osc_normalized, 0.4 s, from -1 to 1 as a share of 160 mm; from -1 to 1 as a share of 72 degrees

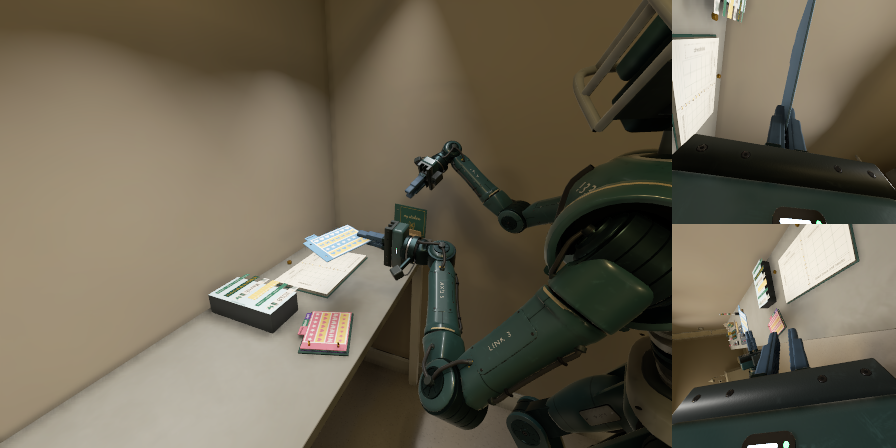R 600 -177 276, 29 77 -57, 19 -63 -75, 14. L 559 126 220, 97 20 9, -12 13 98, 2. Base. Camera 67 713 510, 67 -67 -31, -72 -70 -5

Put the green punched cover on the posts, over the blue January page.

[-0.016, -0.609, -0.128, -0.318, -0.113, -0.179, 0.75, 0.057, 0.315, -0.372, -0.086, 0.046, 0.350, 1.00, 0.000, 0.000, 0.000]
